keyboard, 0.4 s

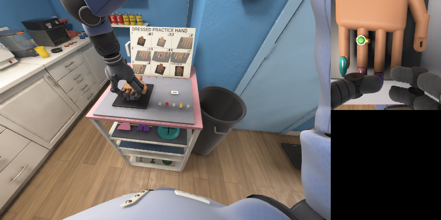R -170 359 411, 9 99 5, 99 -8 -12, 10, tips 0 -17 157, 15 16 160, -15 15 160. Camera 431, 0 74 67, 100 0 0

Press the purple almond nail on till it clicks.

> a1 f9 thumb 0 0 1
